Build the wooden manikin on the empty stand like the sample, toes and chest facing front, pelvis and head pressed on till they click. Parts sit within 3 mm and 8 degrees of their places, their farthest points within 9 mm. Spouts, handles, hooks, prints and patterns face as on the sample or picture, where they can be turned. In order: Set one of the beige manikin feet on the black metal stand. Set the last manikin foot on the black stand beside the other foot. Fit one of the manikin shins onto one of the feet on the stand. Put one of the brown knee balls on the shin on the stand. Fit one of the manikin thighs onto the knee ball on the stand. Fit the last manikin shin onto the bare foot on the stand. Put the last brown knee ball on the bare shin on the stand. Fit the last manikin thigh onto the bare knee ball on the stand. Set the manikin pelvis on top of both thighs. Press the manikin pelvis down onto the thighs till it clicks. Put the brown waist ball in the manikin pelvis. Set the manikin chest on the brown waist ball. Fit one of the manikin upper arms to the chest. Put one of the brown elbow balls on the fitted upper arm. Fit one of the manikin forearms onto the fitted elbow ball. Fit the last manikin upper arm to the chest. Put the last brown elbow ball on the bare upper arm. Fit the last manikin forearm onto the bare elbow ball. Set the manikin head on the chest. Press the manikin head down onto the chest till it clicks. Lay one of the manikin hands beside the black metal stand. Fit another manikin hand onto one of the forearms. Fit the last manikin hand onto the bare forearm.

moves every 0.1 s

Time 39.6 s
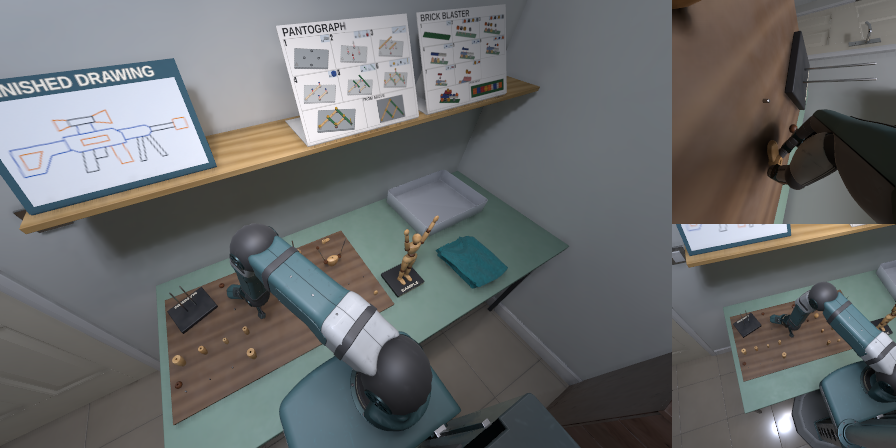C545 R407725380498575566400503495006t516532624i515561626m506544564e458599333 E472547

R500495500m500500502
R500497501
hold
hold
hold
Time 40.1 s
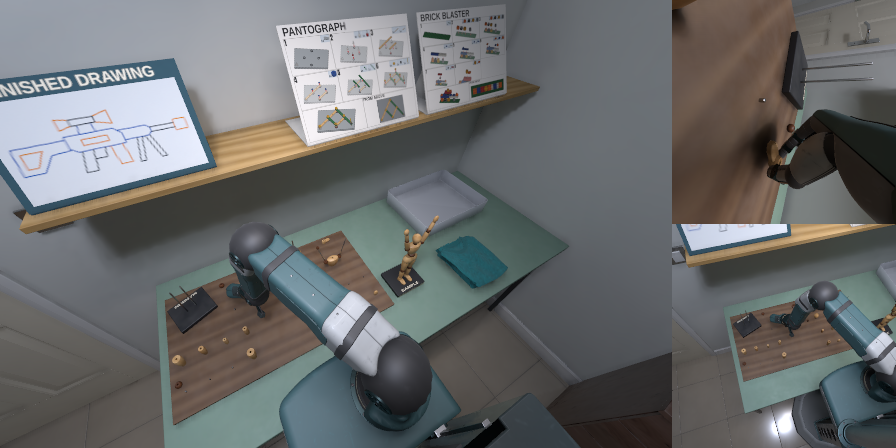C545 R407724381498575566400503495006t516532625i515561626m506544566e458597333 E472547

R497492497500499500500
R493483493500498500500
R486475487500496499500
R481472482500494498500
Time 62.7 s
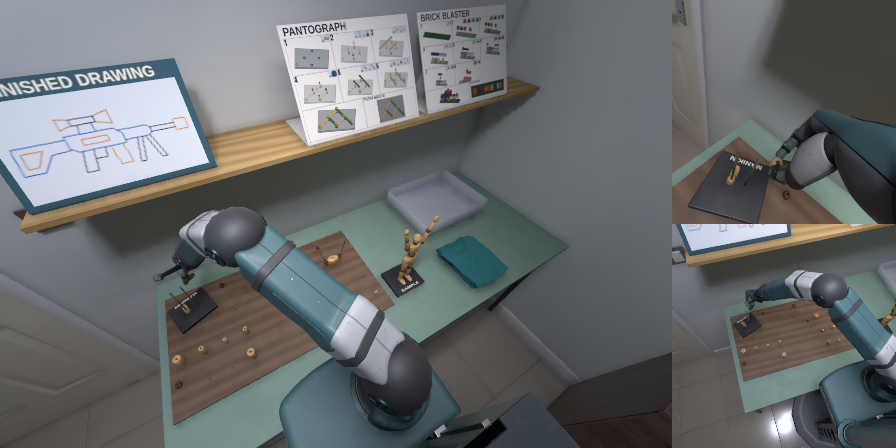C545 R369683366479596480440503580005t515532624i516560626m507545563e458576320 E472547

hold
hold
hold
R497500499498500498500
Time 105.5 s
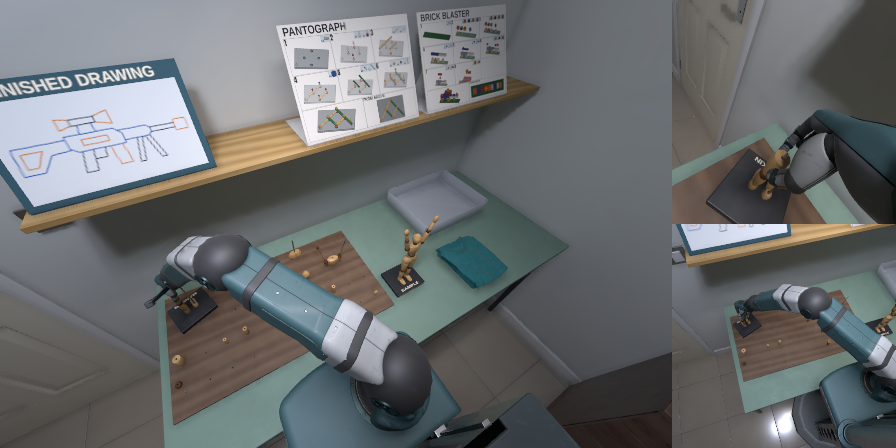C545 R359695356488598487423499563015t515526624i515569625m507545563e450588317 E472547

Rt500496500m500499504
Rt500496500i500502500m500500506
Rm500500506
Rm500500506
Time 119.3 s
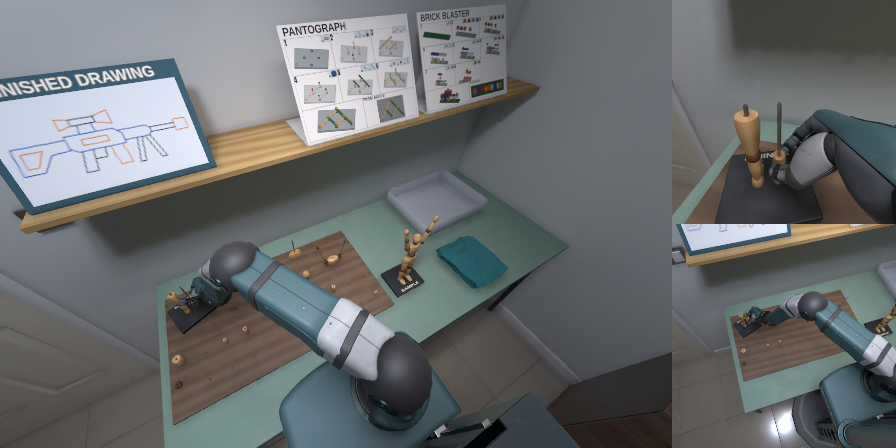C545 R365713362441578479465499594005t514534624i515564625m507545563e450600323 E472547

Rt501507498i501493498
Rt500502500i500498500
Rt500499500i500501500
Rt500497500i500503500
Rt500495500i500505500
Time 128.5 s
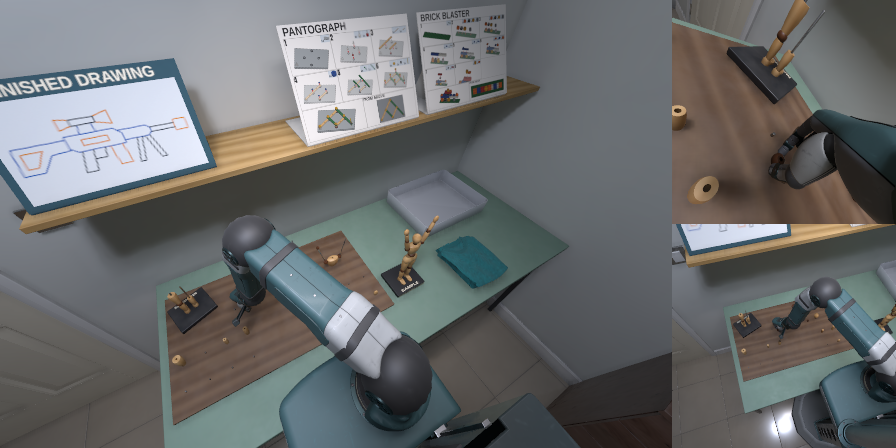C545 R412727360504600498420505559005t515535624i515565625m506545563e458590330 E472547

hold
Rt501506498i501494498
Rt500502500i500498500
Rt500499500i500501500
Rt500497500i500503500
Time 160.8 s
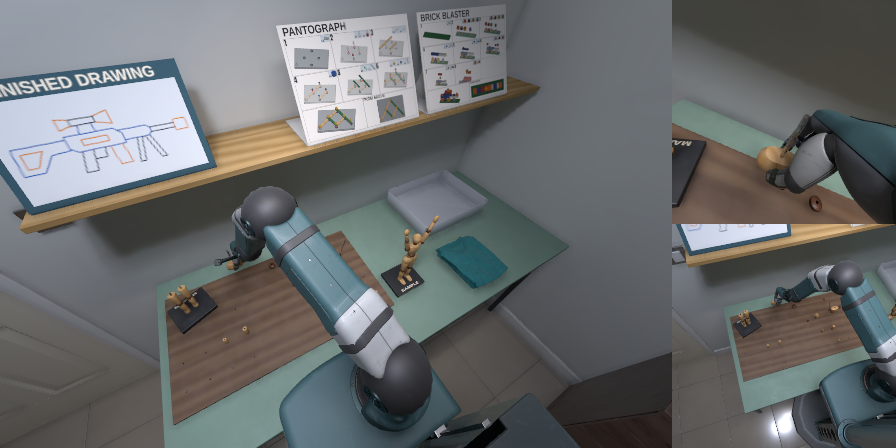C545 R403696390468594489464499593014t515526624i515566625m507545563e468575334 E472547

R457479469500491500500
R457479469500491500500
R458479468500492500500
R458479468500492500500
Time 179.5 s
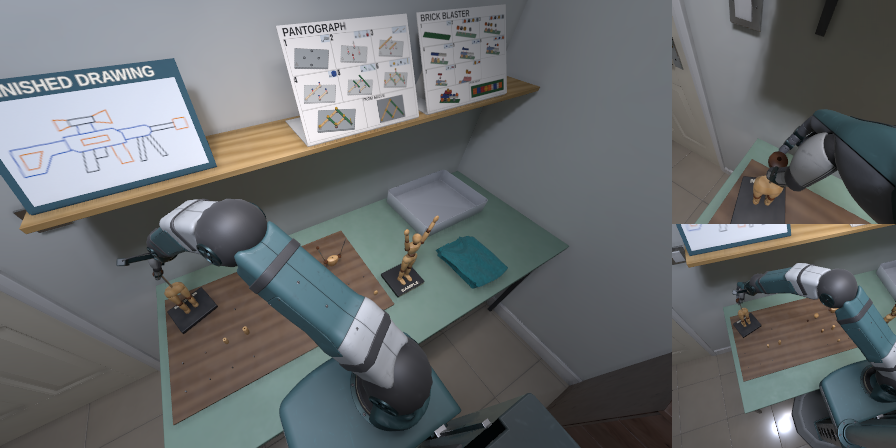C545 R362662359467590473451508587012t515529625i515569626m506544566e462566314 E472547

R500503500
R500503500
hold
hold
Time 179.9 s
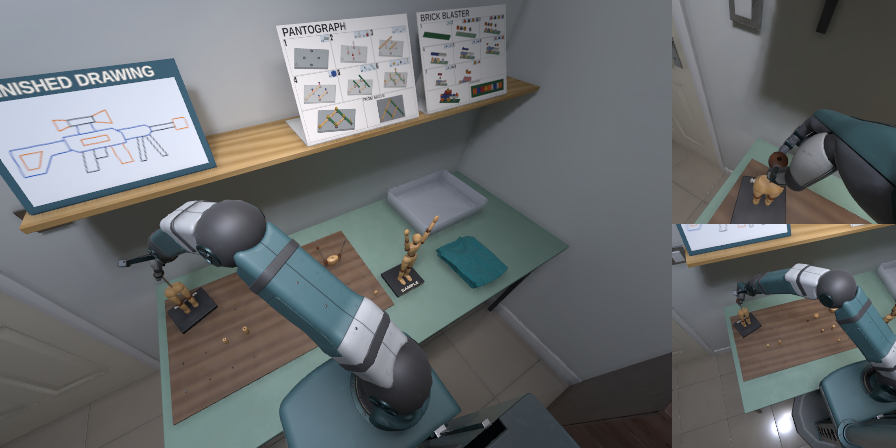C545 R362663359467590473451508587012t515529625i515569626m506544566e461566315 E472547

hold
R501502500498503500500
R501506500496505500500
R501516500496504500500
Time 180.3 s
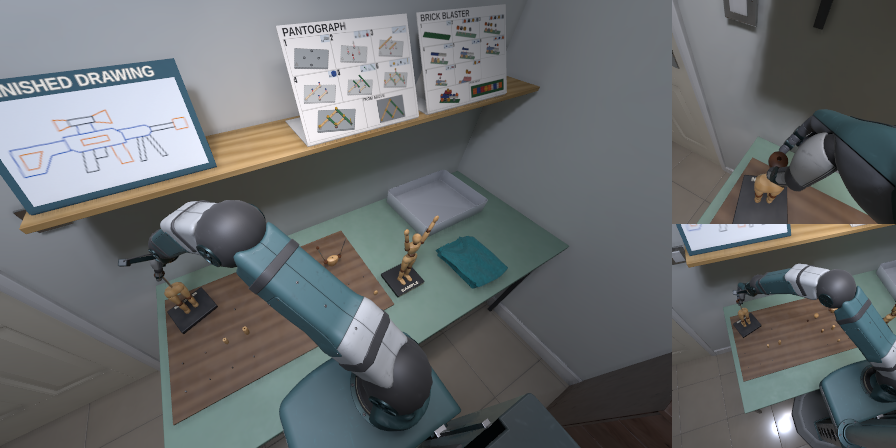C545 R362664359466589471454511588012t515529625i515569626m506544566e461567315 E472547

R501526500498502500500
R501533500
R500533499t501508498i501492498
R500527499t501509498i501491498m500501499
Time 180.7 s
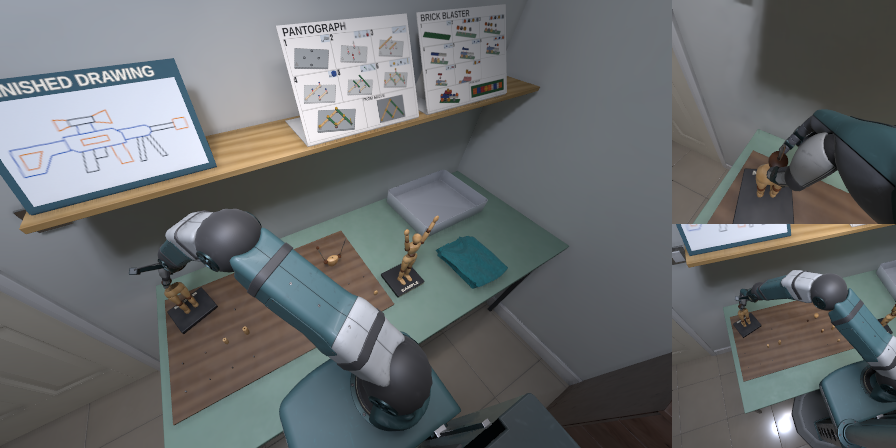C545 R362676359465589470456512589012t515530625i514569626m506544566e457574317 E472547

R501520500t501510497i501490498m500501498
R501511500t501510497i502489498
Rt501511497i502487498m500500498
Rt501509498i502489498m500500498
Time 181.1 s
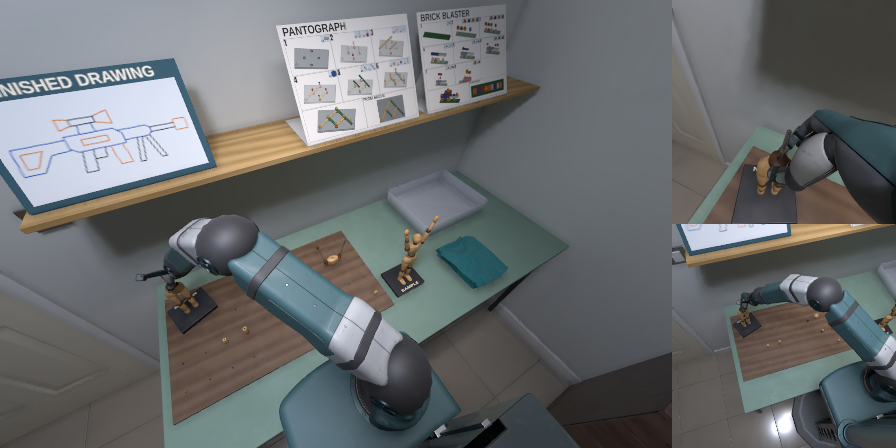C545 R362682359465589470456512589011t515530624i515569626m506545564e456577318 E472547

Rt501506498i501493498m500500499
Rt501504499i501495499
Rt500502500i500498500m500500501
Rt500499500i500501500
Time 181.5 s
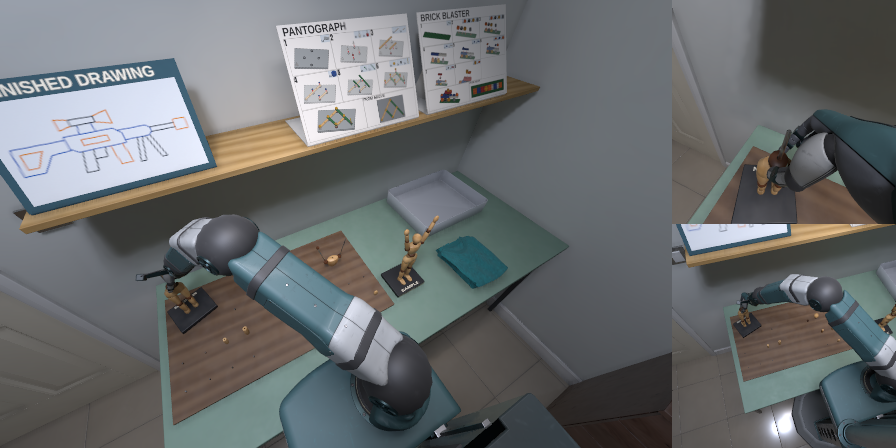C545 R362682359465589470456512589012t515530624i515570626m506545563e456577318 E472547

Rt500497500i500503500
Rt500495500i500505500
Rt500487500i500511500m500499504
Ri500507499m500500506
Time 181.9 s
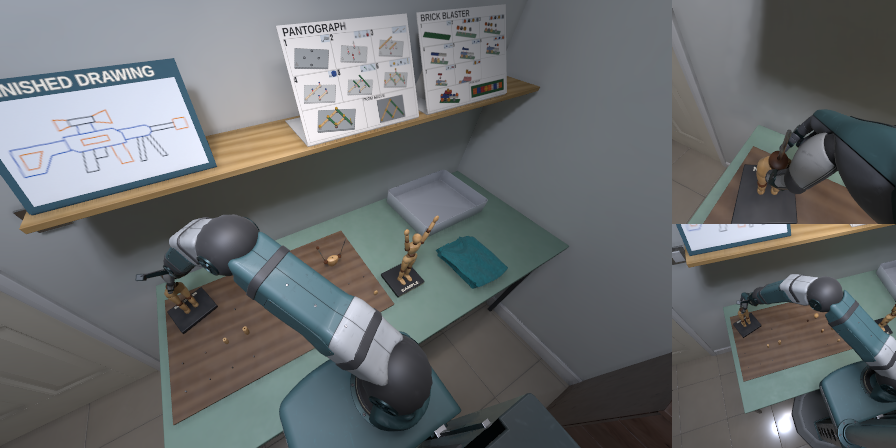C545 R362682359465589470456512589021t515524625i515576626m506544565e456577318 E472547

R500500500i500503499m500500506
Rm500500506
Ri500499500
hold
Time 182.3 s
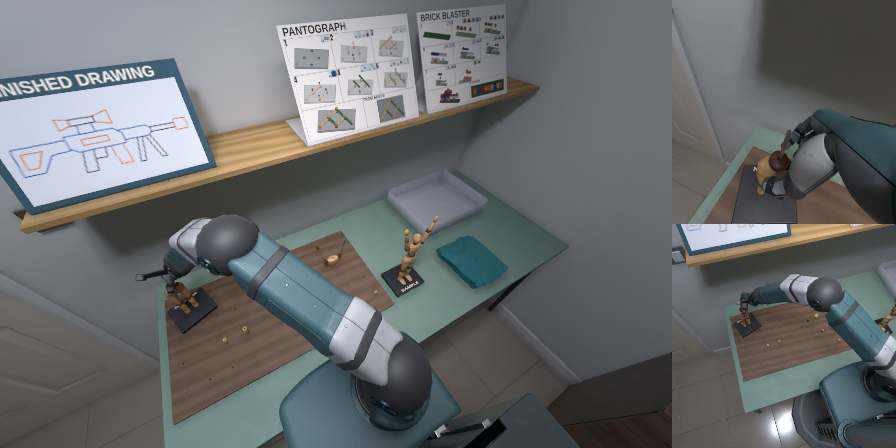C545 R362682359465589470456512589031t515516624i515579625m506544573e456577318 E472547

Rm500500501
hold
Rm500500501
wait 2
R501499501
R507494505500502501500
R516489510500503500500
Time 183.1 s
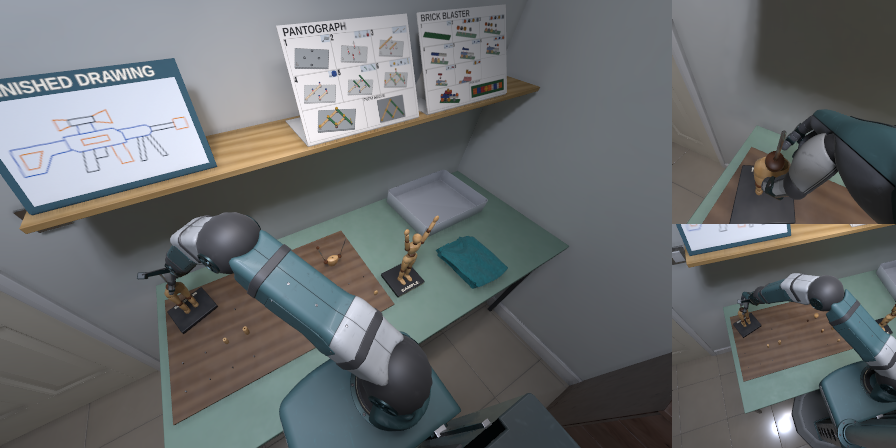C545 R364680360464589471457512590031t515515624i515578625m506544574e457576318 E472547

R529491511501502499500
R539496510502501498500
R548500509503501498500
R553502510503501498500
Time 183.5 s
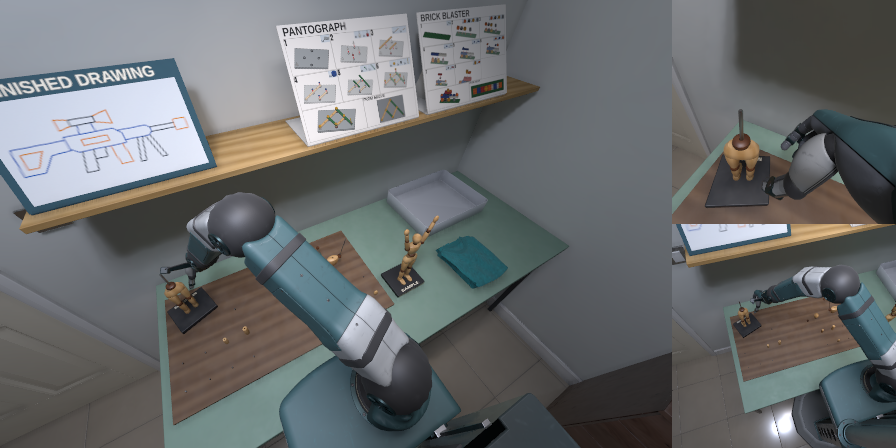C545 R382679365465590475459510591031t515515624i515578625m506544574e464567319 E472547

R555503509503501497500
R555504509503501497500
R556504509503502497500
R556503510503502496500
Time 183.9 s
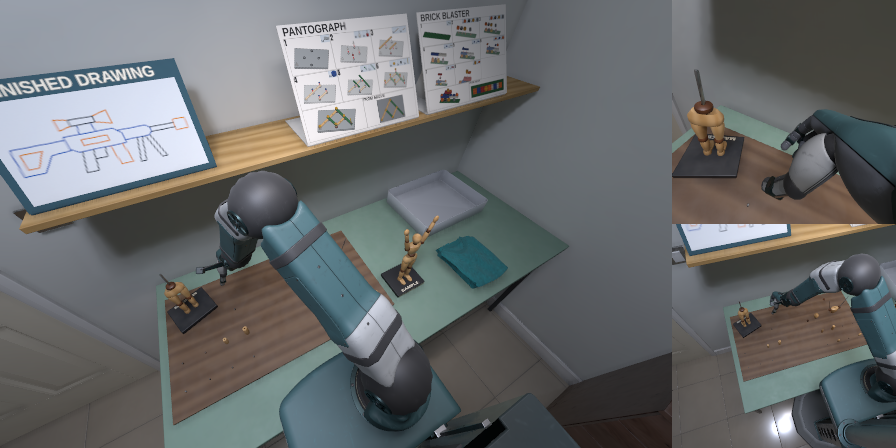C545 R405680369469593480462507592031t515515624i515578625m506544574e473559322 E472547

R556503510503503496500
R555503510503503496500
R556503510503504496500
R556503510503504496500
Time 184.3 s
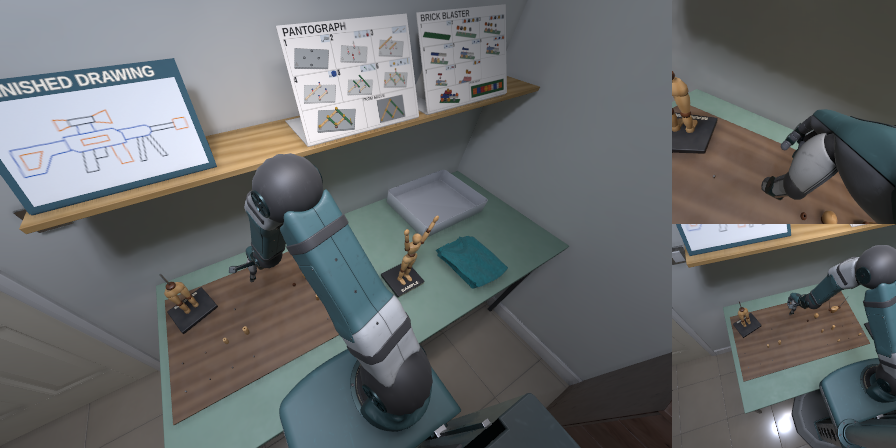C545 R429682373472595486467504594031t515515624i515578625m506544574e482553324 E472547

R556504510502505496500
R555504510502505496500
R556504510502506496500
R556503511502506496500
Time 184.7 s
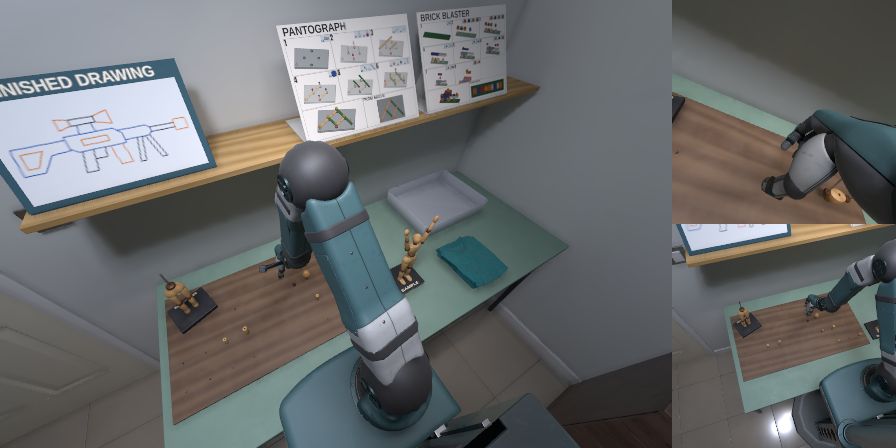C545 R452683377476597492475502597031t515515624i515578625m506544574e491550328 E472547

R556504512502507496500
R556507513502507496500
R554511518502507495500
R550516522501507495500
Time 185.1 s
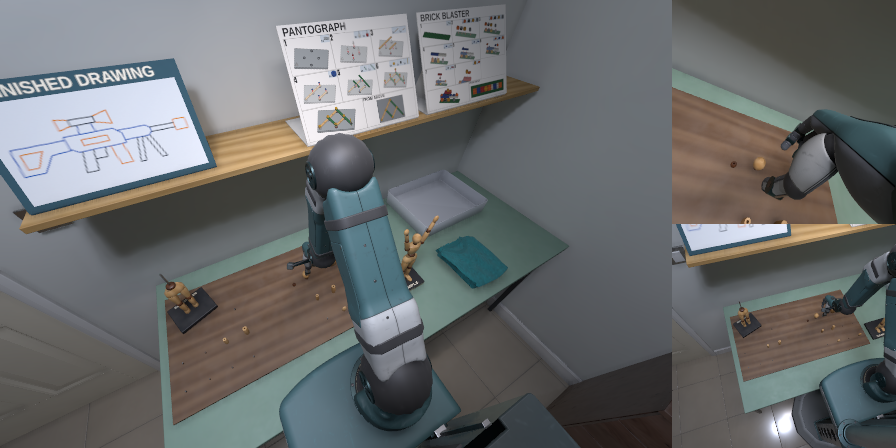C545 R474687383482598496485501599031t515515624i515578625m506544574e500551333 E472547

R545522528501507496500
R539526532501507496500
R532530536501505497500
R526533537501504497500
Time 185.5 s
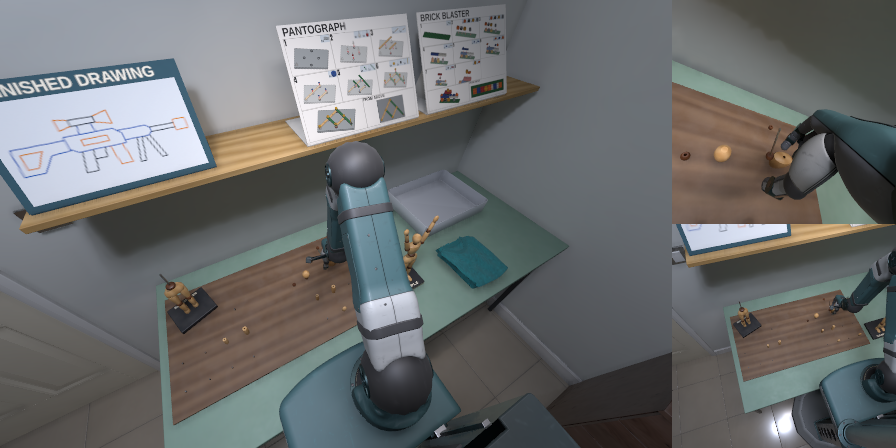C545 R488697395486599498493501600031t515515624i515578625m506544574e507560345 E472547

R519534538501503498500
R514533537501502498500
R510528531
R506521523501501499500
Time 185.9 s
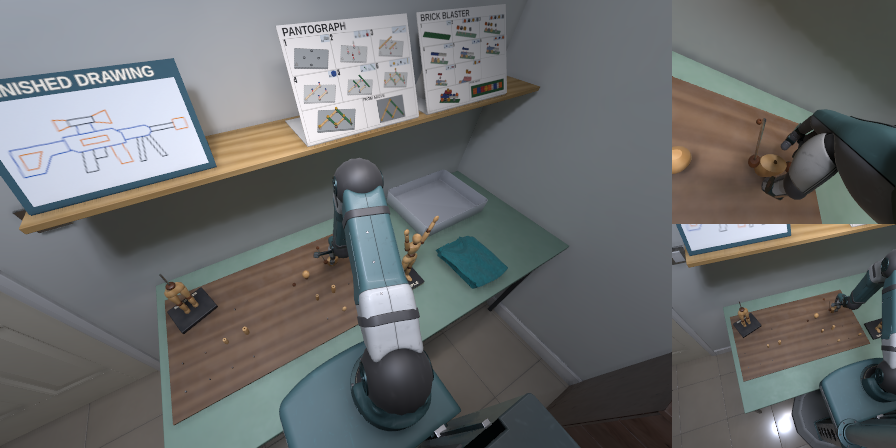C546 R494712411489599499497500600031t515515624i515578625m506544574e509575355 E472547

R504511512
R502503504
hold
R500500500
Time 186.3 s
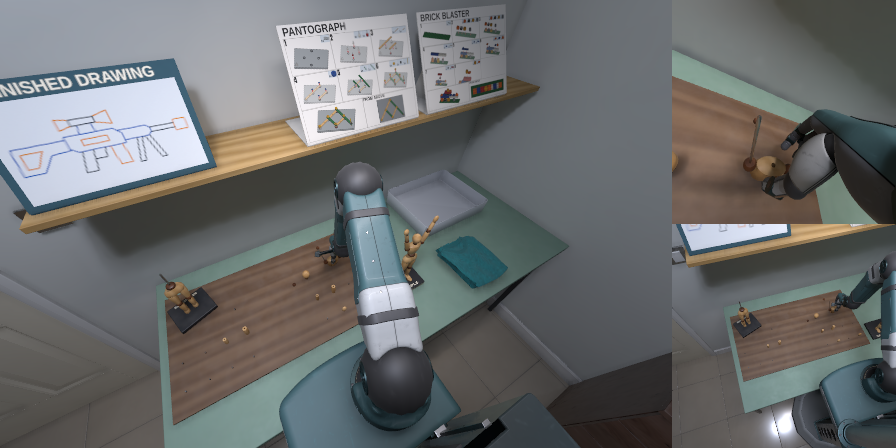C545 R495713413489599500497500600031t515515624i515578625m506544574e510578357 E472547

R500502500
R500508500
R500515500
R500517500
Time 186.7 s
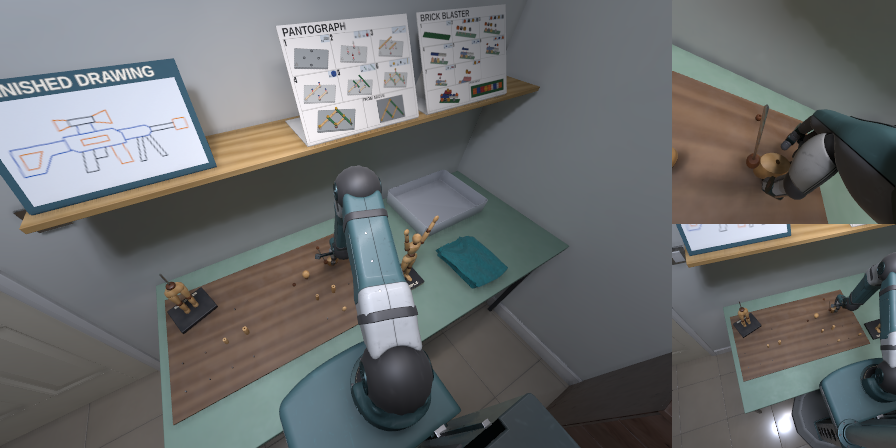C545 R495718413489599500497500600031t515515624i515578625m506544574e510581358 E472547

R500515500
R500509500500499500500
hold
R500500500500500500500
R500500500
Rt500505500i500495500
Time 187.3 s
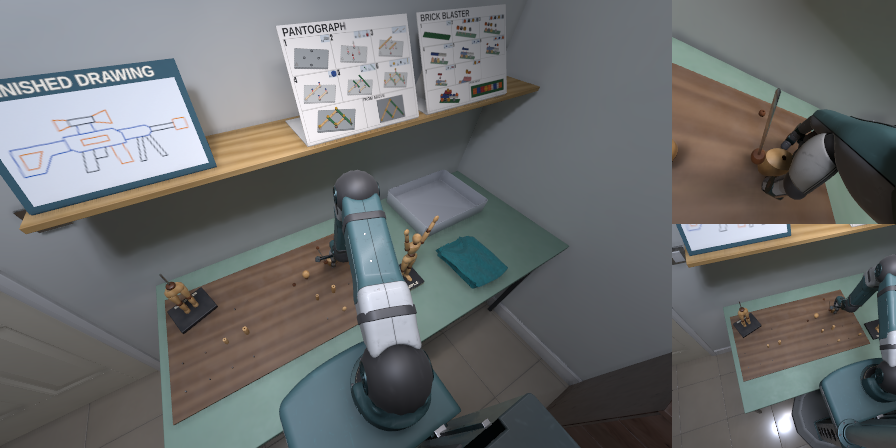C545 R495721413489599500497500600031t515515624i515578625m506544574e509585360 E472547

hold
Rt500505500i500495500
Rt500504500i500495500
Rt500504500i500495500
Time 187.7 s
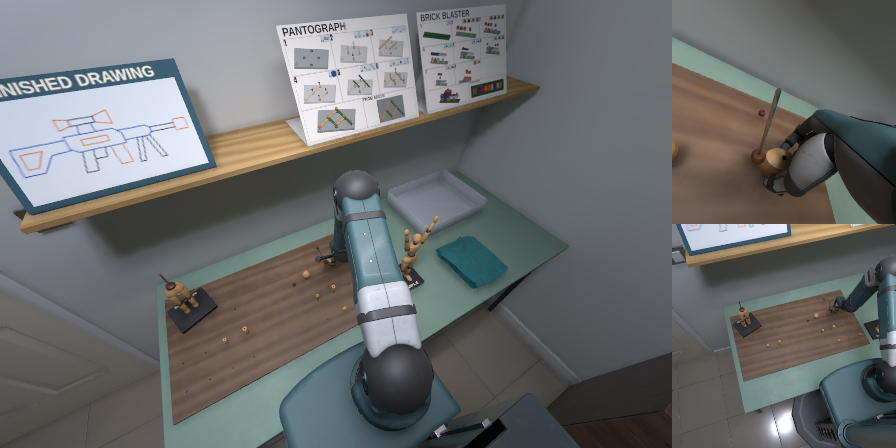C545 R495721413489599500497500600022t515521624i515573625m506544574e509585360 E472547

Rt500504500i500495500
Rt500504500i500495500
Rt500501500i500498500
Rt501505499i501495499m500500499
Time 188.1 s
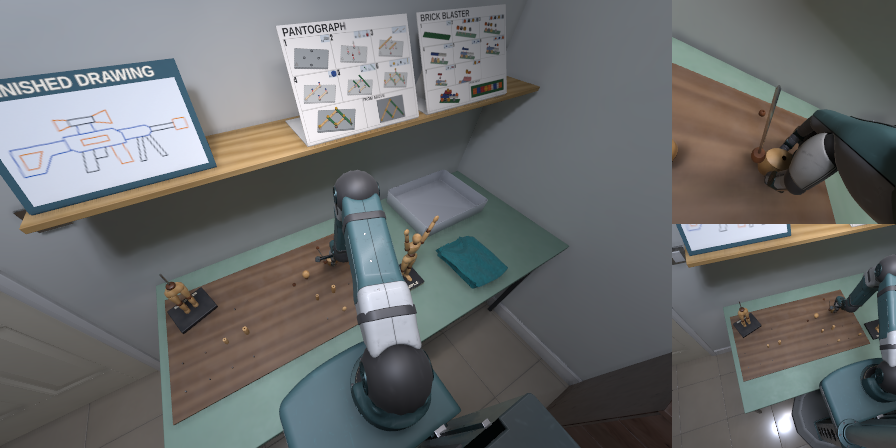C545 R495721413489599500497500600018t515523625i515569626m506544574e509585360 E472547

Rt501509498i501491498m500500497
R500498500t501510497i501490497
R500489500t500511497i501489497m500500497
R498479499500499500500t500511498m500500497
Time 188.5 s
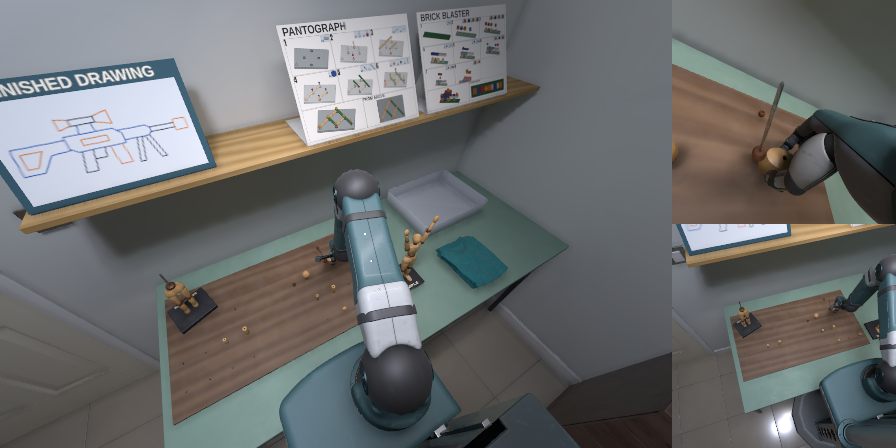C546 R495720413489599500497500600016t516525624i515568625m506544572e510583359 E472547

R488475495500497500500m500500497
R475475490500494500500m500500497
R463475485500492500500
R455476482499490500500m500500497
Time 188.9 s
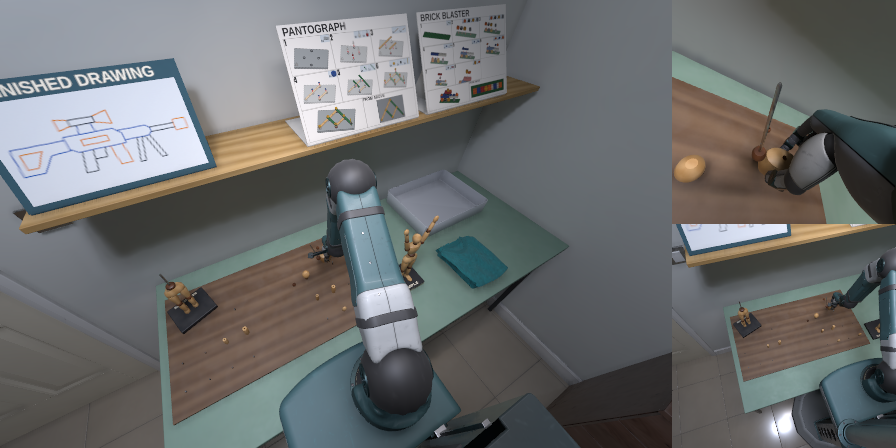C546 R486709409490599499489499599016t515525624i515568625m506544568e505574354 E472547

R451476481499489500500
R450476481500489500500m500500497
R450476480500489500500
R450477480500489500500m500501498
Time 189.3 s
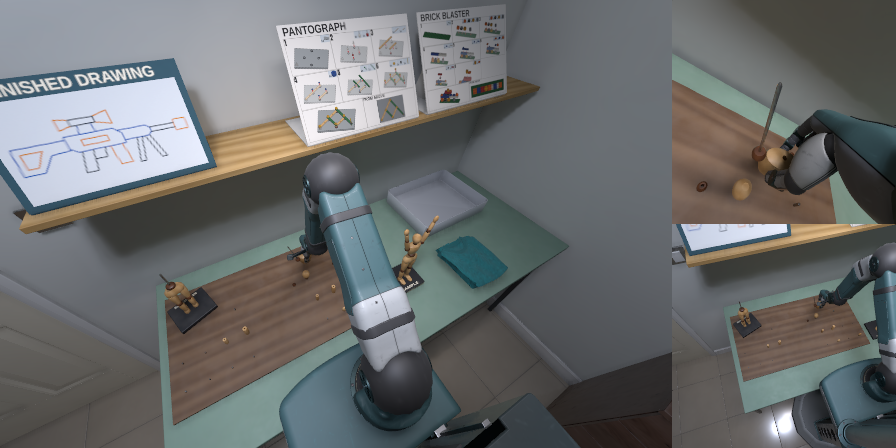C545 R466699401490599497473500596016t515525624i515568625m506544564e495565345 E472547

R450477481500489500500
R450476480500489500500
R450476480500489500500
R450476480500490500500
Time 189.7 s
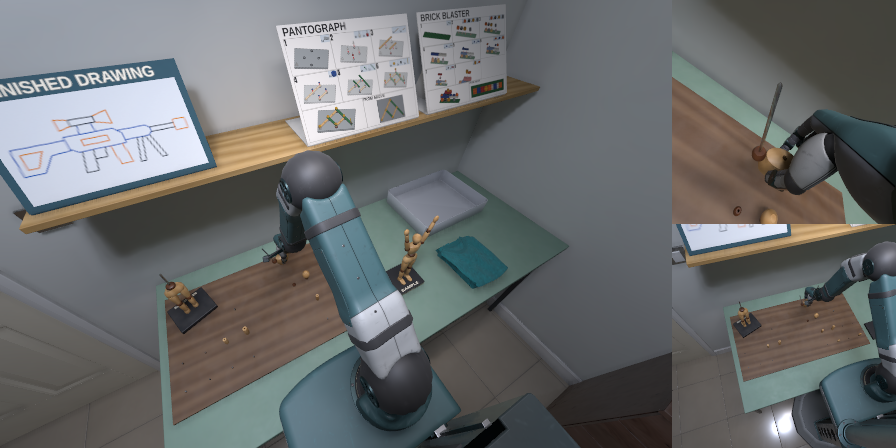C545 R445689393491600496458500591016t515525624i515568625m506545563e488559336 E472547

R450476480500490501500
R450476480500490500500
R450476480500490500500
R451476480500490500500
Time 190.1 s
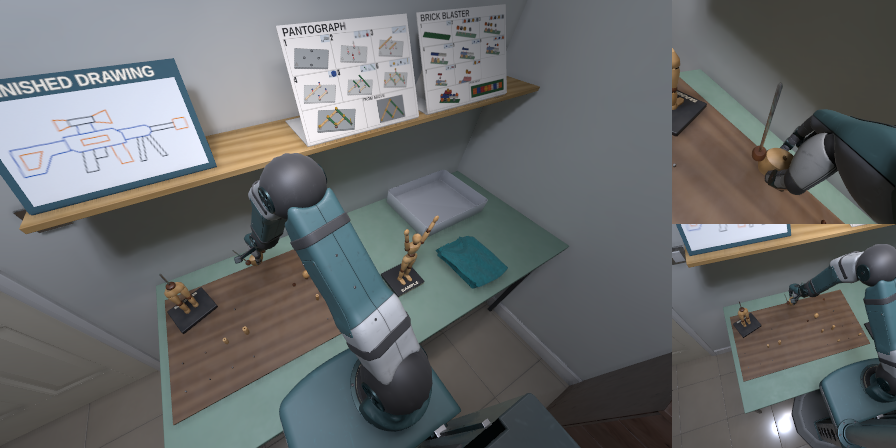C545 R425678385492599495444500583016t515525624i515567625m506545563e482555327 E472547

R451476479500491500500
R451476479500491501500
R450476480500492501500
R451477480500492500500
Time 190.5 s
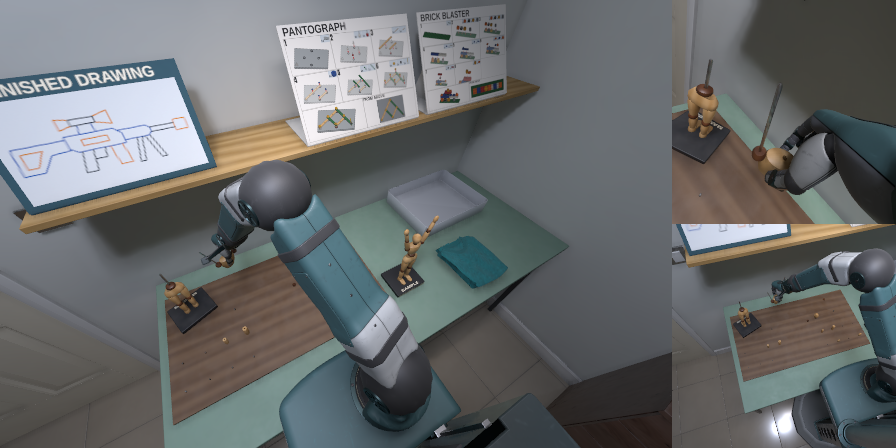C545 R404668377492599493434500575016t515525624i515567625m506545563e477554321 E472547

R451477480500492500500
R451476479500492500500
R451476479500492500500
R452476480500493501500
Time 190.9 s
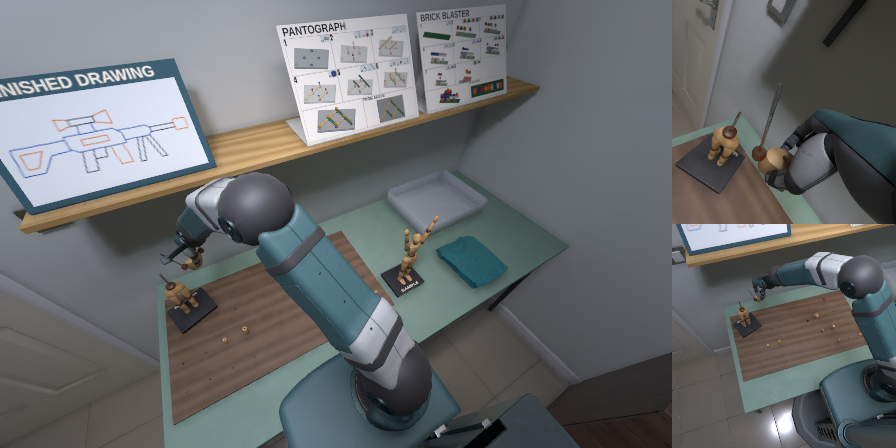C545 R384658368494599492425500566016t515525624i515567625m506545563e471556316 E472547

R453477481500494501500
R456478482500494500500
R464482484500495500500
R473487487500496501500
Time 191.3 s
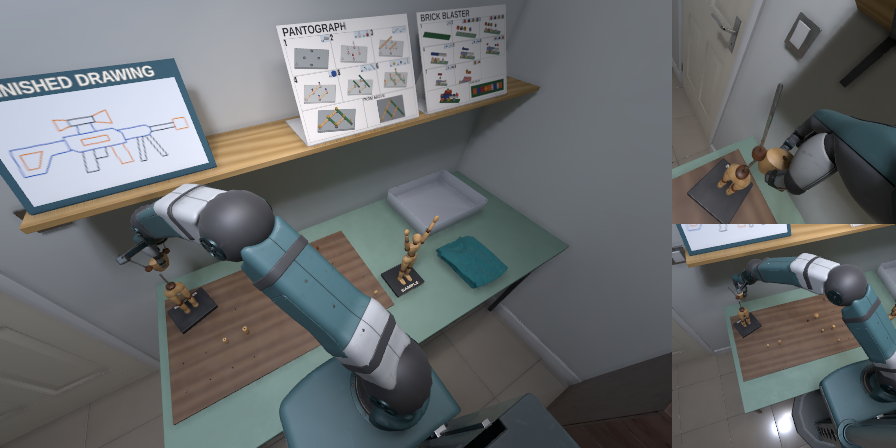C545 R366649361494599491420501559016t515525624i515568625m506545563e465561313 E472547

R485492493
hold
hold
hold
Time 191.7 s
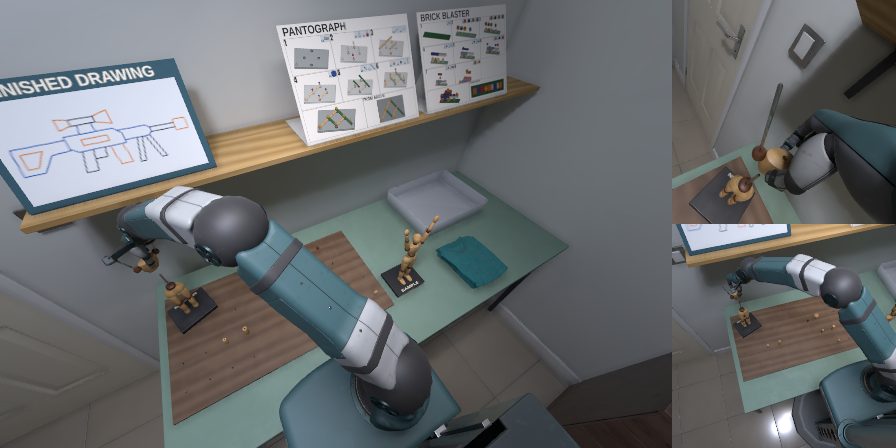C545 R362647359494599492419500558016t515525624i515568625m506545563e463562312 E472547

R500508500
R499515500
R499518500
R500515500500499500500
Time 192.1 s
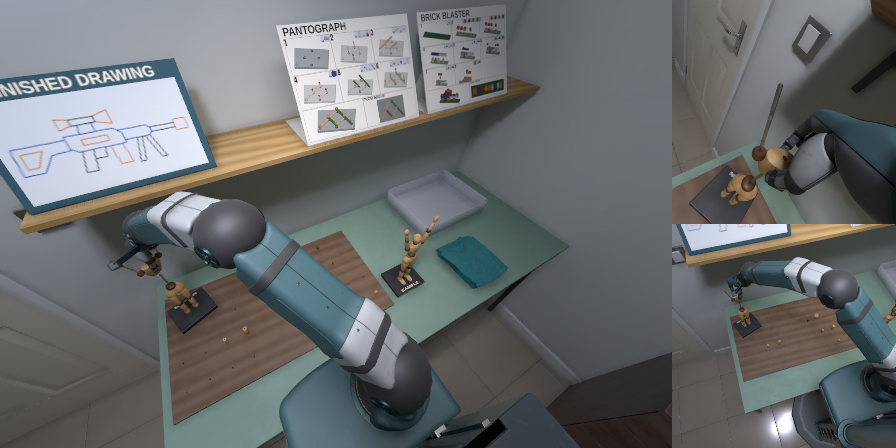C545 R361653359494599492419500558016t515525624i515568625m506545563e462564313 E472547

R501511500
R500506500500500500500
R500504501
R500503501
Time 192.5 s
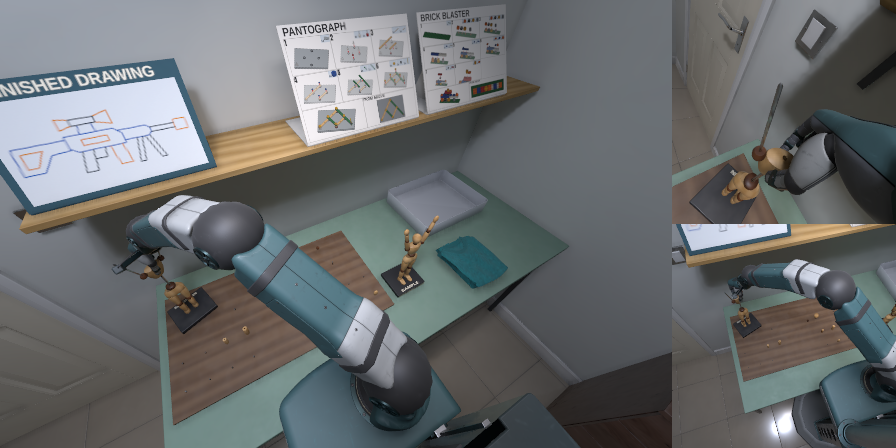C545 R361656359494599492418500558016t515525624i515567625m506545563e461566313 E472547

R500504500
R500504500
hold
hold
